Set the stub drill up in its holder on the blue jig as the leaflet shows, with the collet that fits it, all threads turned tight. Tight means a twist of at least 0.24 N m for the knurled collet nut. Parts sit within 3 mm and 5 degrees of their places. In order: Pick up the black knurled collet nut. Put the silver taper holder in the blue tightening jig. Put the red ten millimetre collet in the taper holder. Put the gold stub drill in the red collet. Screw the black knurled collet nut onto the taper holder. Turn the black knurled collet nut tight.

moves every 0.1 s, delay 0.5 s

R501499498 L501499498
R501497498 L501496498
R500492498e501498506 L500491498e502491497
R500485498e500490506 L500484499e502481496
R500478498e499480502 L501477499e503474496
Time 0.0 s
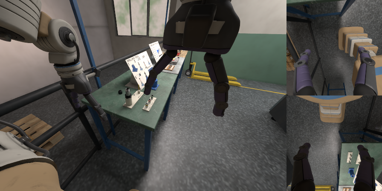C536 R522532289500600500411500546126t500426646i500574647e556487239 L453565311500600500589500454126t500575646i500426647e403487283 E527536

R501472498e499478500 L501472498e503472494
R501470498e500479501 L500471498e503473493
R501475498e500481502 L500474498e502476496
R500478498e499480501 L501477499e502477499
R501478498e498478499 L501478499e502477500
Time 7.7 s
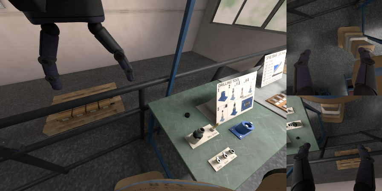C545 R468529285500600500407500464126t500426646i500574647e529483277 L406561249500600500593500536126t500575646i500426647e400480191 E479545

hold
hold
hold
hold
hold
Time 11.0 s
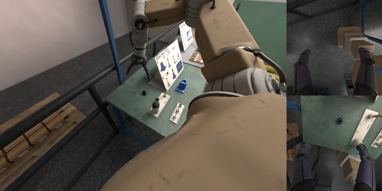C550 R499598368497600500591503460126t500425646i500574647e549513347 L405560208500600500571500570126t500575646i500426647e423478153 E456550

hold
R500497498
hold
hold
hold
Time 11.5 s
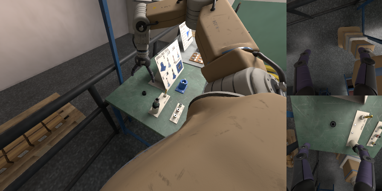C550 R501599369500600500590500457126t500425646i500574647e549513347 L405560208500600500571500570126t500575646i500426647e423478153 E456550

R502505502t500508500i500492500
R503513506t500512500i500488500
R505527512t500511500i500489500
R506538516501499500500t500509499i500490499
R506543515t500507500i500489500e493529507
R505543512t500506500i500489500e494534507
R504540508t500506500i500488500e496534506
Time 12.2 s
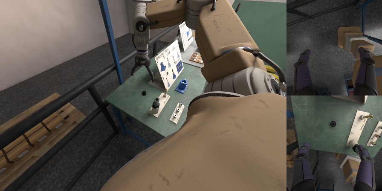C550 R502600369500600500590500457123t500430646i500570647e548514348 L405560208500600500571500570126t500575646i500426647e423478153 E456550

R503537506t500506500i500489500e495531504
R501535503t500507500i500489500e494529502
R501535501t500508500i500495500
R501528500t500508500i500495500
R501520499t500508500i500496500
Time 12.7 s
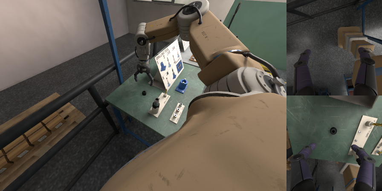C550 R504620376501600500590499457092t500443646i500552647e545528351 L405559208500600500571500570126t500575646i500426647e423478152 E456550

R501510499t500508500
Rt500504500i500487499
Rt500503500i500499500
Rt500509499i500488498
R500499499t500505500i500495500
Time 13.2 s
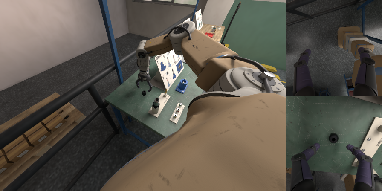C550 R504637378501600500590500457070t500455646i500541647e542540351 L405559208500600500571500570126t500575646i500426647e423478152 E456550

R500503501t500505500i500495500
R501507503t500504500i500496501
R501513503t500505500i500496500
R501517502t500505500i500496500
R501516500t500505500i500495500
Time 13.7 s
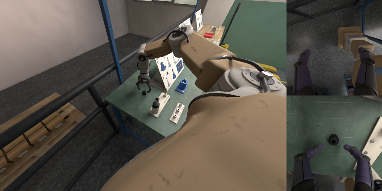C550 R504639378500600500590500457050t500464646i500531646e543540351 L405559208500600500571500570126t500575646i500426647e423478153 E456550

R500512499t500505500i500496500
Rt500505500i500501500
R500501499t500505500i500501500
R501499499t500505499i500491498
Rt500517493i500472489
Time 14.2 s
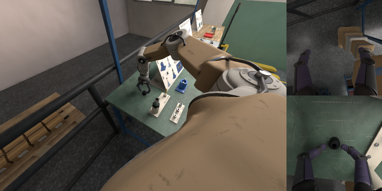C550 R505646380500600500590500457038t500471646i500525646e539545350 L405559208500600500571500570126t500575646i500426647e423478152 E456550

Rt500527487i500457478
Rt500531484i500455473
Rt500531485
hold
hold
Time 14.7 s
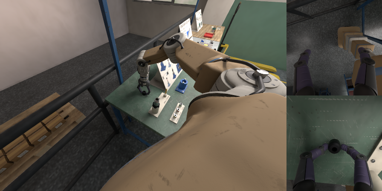C550 R504648380500600500591500457030t500476646i500523646e539546350 L405559208500600500571500570126t500575646i500426647e423478152 E456550

R500490499
R500480498
R499465493
R498455488500499500500
R496452482499494500500
R494458477499486500500
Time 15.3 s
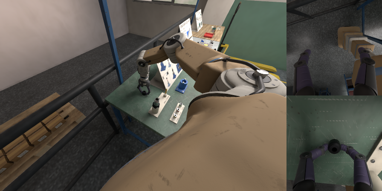C550 R505648380500600500590500457028t500478645i500522646e539546350 L405559208500600500571500570126t500575646i500426647e423478152 E456550

R492465472499474500500
R492468468500463499500
R490469462500457499500
R488469457499458499500e495476496
R487468453499458499500e490474494
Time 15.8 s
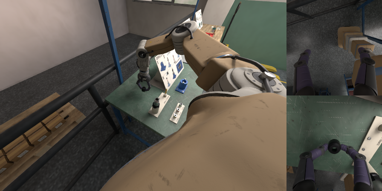C550 R503630375499600501593501462027t500478645i500522646e546533351 L405559208500600500571500570126t500575646i500426647e423478152 E456550

R487468452499458500500
R488469452499459500500
R488468453499459499500
R488469454499460499500e481471487
R489472458499464499500e481469484
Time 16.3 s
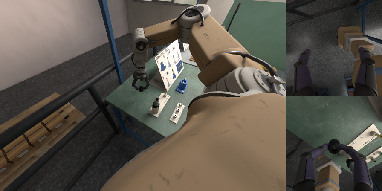C550 R497613354500600501594500534027t500478645i500522646e546522350 L405560208500600500571500570126t500575646i500426647e423478153 E456550

R492478468499472500500e486476486
R495485479499482500500
R498492490499491500500
R500497496
hold
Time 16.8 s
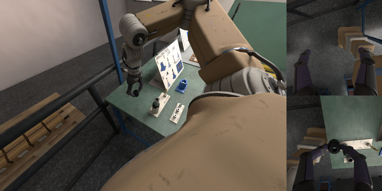C550 R491599334499600501555500583027t500478645i500522646e539508344 L405560208500600500571500570126t500575646i500426647e423478153 E456550

hold
hold
B493500502
B481500506
R503498497500500500500 B468500511
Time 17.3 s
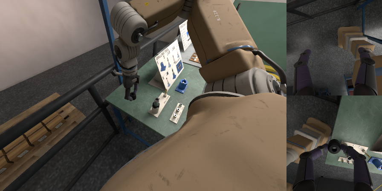C550 R489594326500600500535500594027t500478645i500522646e537505342 L405560208500600500571500570126t500575646i500426647e423478153 E456550

B457500514
B446500517
B438500520
B433499522
B434499522
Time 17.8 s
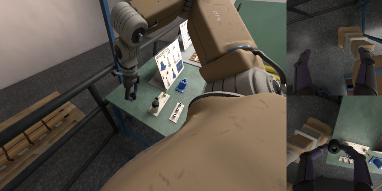C550 R490595325500600500535500594027t500478645i500522646e539505341 L406560208500600500571500570126t500575646i500426647e425478150 E456550

B435499521
B442500518
B449500516
B461500513
R500499501 B474500509
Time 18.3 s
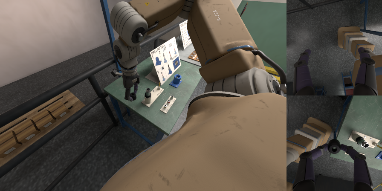C550 R489594326500600500535500594027t500478645i500522646e536505345 L405560208500600500571500570126t500575646i500426647e420478156 E456550

B488500504
B495497501
B495492501
B492486501
B488479502
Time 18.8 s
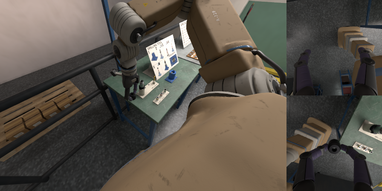C550 R489594327500600500535500594027t500478645i500522646e536505343 L405560209500600500571500570126t500575646i500426647e421478155 E456550

B484473503
B480468504
B476463504
B473458504
B471454505
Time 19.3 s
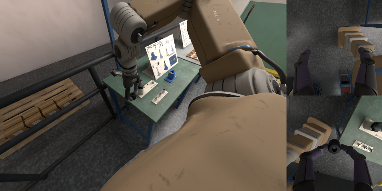C550 R490595326500600500535500594027t500478645i500522646e539505342 L406560208500600500571500570126t500575646i500426647e424478153 E456550

B469451506
B467448506
B466446506
B466447506
B466446506
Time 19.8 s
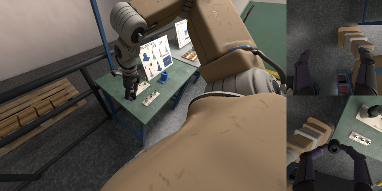C550 R490595326500600500535500594027t500478645i500522646e535505342 L406560208500600500571500570126t500575646i500426647e420478152 E456550

B466447506
B467448506
B469451505
B471454505
B472457505
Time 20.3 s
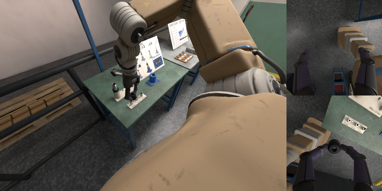C550 R489595326500600500535500594027t500478645i500522646e537505342 L405560208500600500571500570126t500575646i500426647e423478153 E456550

B475461504
B479466504
B483472503
B486479502
Rt500530486i500455473 B490485502
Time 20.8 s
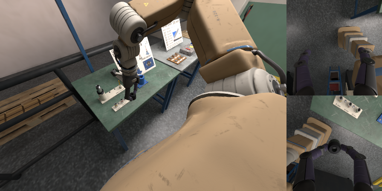C550 R489595326500600500535500594027t500478645i500522646e535505341 L405560208500600500571500570126t500575646i500426647e420478153 E456550

B494491501
B498495501
B502494501
B506488501
B510480502
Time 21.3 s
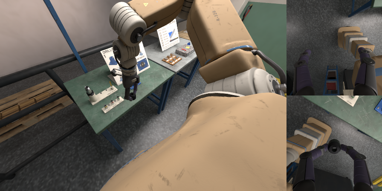C550 R489595326500600500535500594027t500478645i500522646e536505342 L405559208500600500571500570126t500575646i500426647e422478153 E456550

B513473503
B517465504
B519459505
B522451506
B525446506
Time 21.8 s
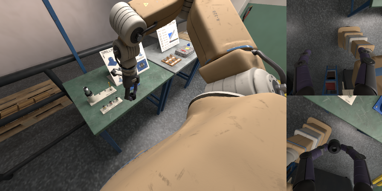C550 R489594327500600500535500594027t500478645i500522646e538505343 L405560209500600500571500570126t500575646i500426647e423478154 E456550

B528441507
B529438507
B530435508
B531434508
B532432508
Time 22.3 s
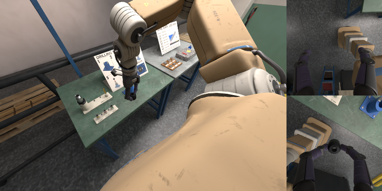C550 R489594327500600500535500594027t500478645i500522646e537505340 L405560209500600500571500570126t500575646i500426647e422478151 E456550

B532432508
B532431508
B531433508
B530435507
B528440507
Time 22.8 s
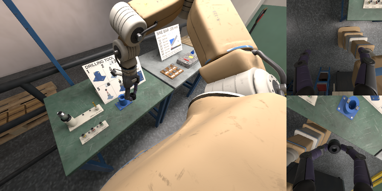C550 R489595326500600500535500594027t500478645i500522646e537505342 L405560208500600500571500570126t500575646i500426647e423478153 E456550

B527442507
B524448506
B521455505
B518461504
B515466504
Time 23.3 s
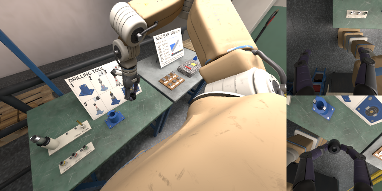C550 R489595326500600500535500594027t500478645i500522646e537505342 L405560208500600500571500570126t500575646i500426647e423478152 E456550

B512474503
B509481502
B505489501
hold
hold
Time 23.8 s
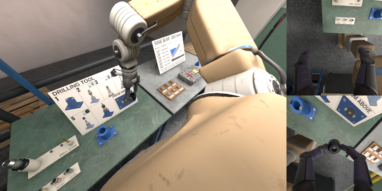C550 R489595326500600500535500594027t500478645i500522646e537505341 L405559208500600500571500570126t500575646i500426647e423478152 E456550

hold
hold
hold
hold
hold
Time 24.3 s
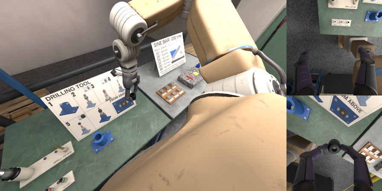C550 R489595326500600500535500594027t500478645i500522646e537505342 L405560208500600500571500570126t500575646i500426647e423478152 E456550

hold
E506501
E527504
E559508
E593512
E622515
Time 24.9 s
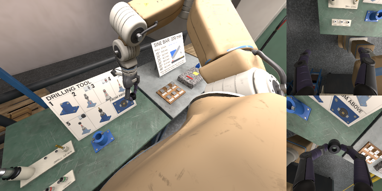C550 R489595326500600500535500594027t500478645i500522646e537505342 L405560208500600500571500570126t500575646i500426647e423478153 E456550

E639517
E641517
E628516
E600512
E564508
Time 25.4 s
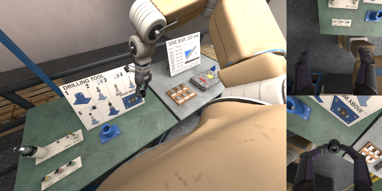C552 R513594327500600500557500582027t500478645i500522646e564504331 L403559233500600500586500551126t500575646i500426647e407477175 E470552

hold
hold
hold
Rt500529486i500455472
hold
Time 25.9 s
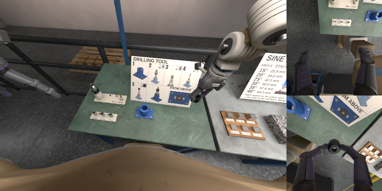C557 R571592302500600500595500531027t500478645i500522646e613503274 L426557294500600500599500488126t500575646i500426647e394476246 E507556

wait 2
L500499499500499500500
L498498501501496498500
L496496503502492496500
L493495504502487493500
L490495506502483490500e483512490
L488495508502478488500e479515488
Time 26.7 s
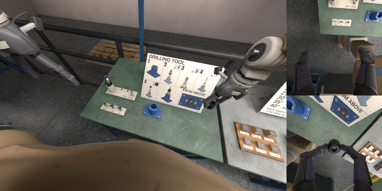C557 R576592297500600500597500524027t500478645i500522646e616502266 L431557300500600500598500481126t500575646i500426647e395475254 E511557

L487496509502475486500e476520488
L486497511501472483500e472527489
L484500512499470480500e470533489
L485504512496469477500e469540492
L489509512492469476500e471543497
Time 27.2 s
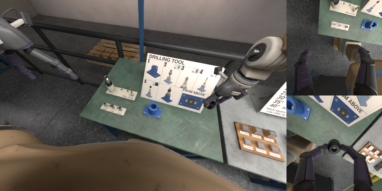C557 R576592297500600500597500524027t500478645i500522646e616502266 L428556303511599504599489501126t500575646i500426647e387481250 E511557

L494514514489470475500e473549504
L500518515485472475500e477550510
L508522515481475475500e482552518
L517525516478478476500e488553527
L527527516475482479500e493551535
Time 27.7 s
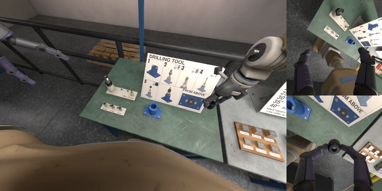C557 R576592297500600500597500524027t500478645i500522646e616502266 L422556310541590514576458550126t500575646i500426647e372500245 E511557

L535527515472486483500e500545544
L542527514471490488500
L546525512471493493500e514527552
L547524508471495499500e520516554
L545521507473496506500e527505555
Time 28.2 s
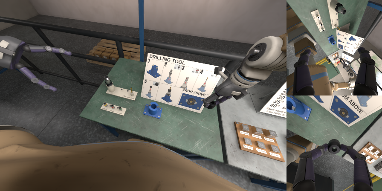C557 R576592297500600500597500524027t500478645i500522646e617502266 L428568319573568513520462590126t500575646i500426647e364526255 E511557

L539520505476496513500e532496552
L532519505479495518500e535484548
L523517506483494522500e536475543
L512514509487491525500e537468535
L501509512491489527500e537466528
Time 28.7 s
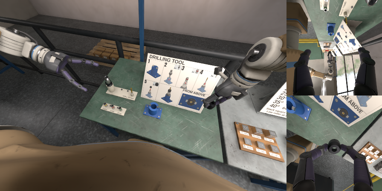C557 R576592297500600500597500524027t500478645i500522646e617503266 L448581325579560491506507600126t500575646i500426647e372538281 E511557

L492504516495488528500e536460521
L485500519499486527500e536460515
L480494522503485526500e533462509
L476489522505485524500e530465504
L475485521506485521500e528468501
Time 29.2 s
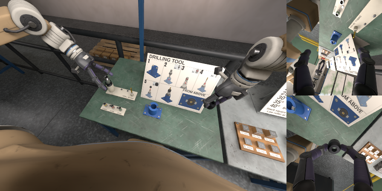C557 R576592296500600500597500524027t500478645i500522646e616502265 L459591329557579476486538592126t500575646i500426647e389526300 E511557

L475482520507486519500e525471498
L478482517507488515500e522476498
L482484513506490512500e517482497
L486486509505493509500e514487498
L491491504503496506500e510493499
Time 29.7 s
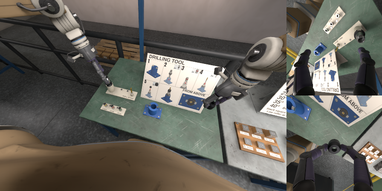C557 R576592296500600500597500524027t500478645i500522646e616502265 L448589340522597487449523583126t500575646i500426647e403507304 E511557

L496495501
hold
hold
hold
hold
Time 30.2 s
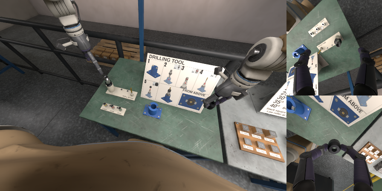C557 R576592296500600500597500524027t500478645i500522646e616502265 L438582348501600499432502573126t500575646i500426647e410498302 E511557

L501498498
L501498497
L501498497
hold
L500498498
hold
L500500499t500493500i500507500
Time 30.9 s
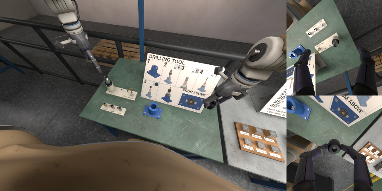C557 R576592296500600500597500524027t500478645i500522646e616502265 L437581349500600500431500572126t500575646i500426647e410497302 E511557

L502505501t500488500i500512500
L504513505t500488500i500512500
L508525509501500500500t500491500i500511500
L509534512t500493500i500511500e508527518
L509539511t500495500i500511500e508532519
L507539509t500495500i500511500e507533517
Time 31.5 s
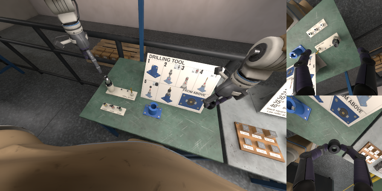C557 R576592296500600500597500524027t500478645i500522646e616502265 L438582349500600499431500572119t500568646i500432647e411498302 E511557

L505536505t500494500i500511500
L503535503t500493500i500504500
L501533501t500492500i500504500e501527508
L500531500t500492500i500504500
L500526499t500502500i500501500
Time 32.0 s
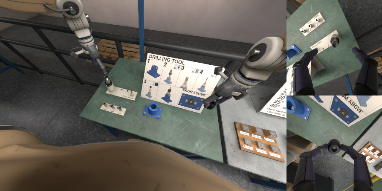C557 R576592296500600500597500524027t500478645i500522646e616502265 L442601355500600500431500572089t500555646i500451647e414510310 E511557

L501518498t500494499i500516498
L500508498t500498500i500501500
hold
Lt500496500i500502500
Lt500498500i500497500
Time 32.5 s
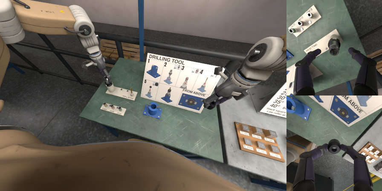C557 R576592296500600500597500524027t500478645i500522646e616502265 L442616356500600500431500572073t500546646i500457647e415522314 E511557

hold
Lt500499500i500501500
L500501498t500495500i500505500
L500505498500500499500i500505500
L500511499t500495500i500505500
Rt500529487i500454471 L500516499t500495500i500505500e503516503
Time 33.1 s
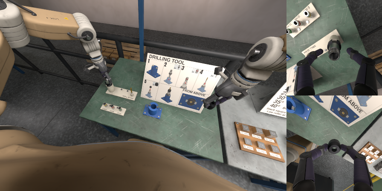C557 R576592296500600500597500524027t500478645i500522646e616502265 L442618356500600500431500572066t500542646i500459647e415524314 E511557

L501516499t500495500i500505500e504519503
L500513498t500495500i500505500
L500507498t500495500i500505500
Lt500495500i500505500
Lt500495500i500505500
Lt500498499i500502499
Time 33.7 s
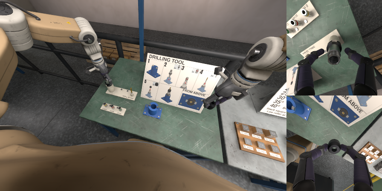C557 R576592296500600500597500524027t500478645i500522646e616502265 L442624356501600500431500572052t500535646i500466647e415529315 E511557

Lt500485495i500521493
Lt500473489i500538483
Lt500466485i500546475
Li500545476
Li500546476
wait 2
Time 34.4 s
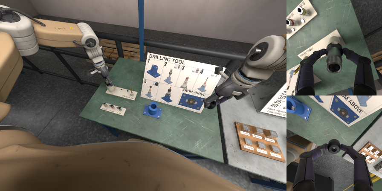C557 R576591296500600500597500524027t500477645i500522646e616502265 L442626356501600500431500572040t500529646i500472646e415530315 E511557

hold
hold
L500496499
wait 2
L500495498
L500489498
L500480498
L501465498
L502451498
L511449492500503500500
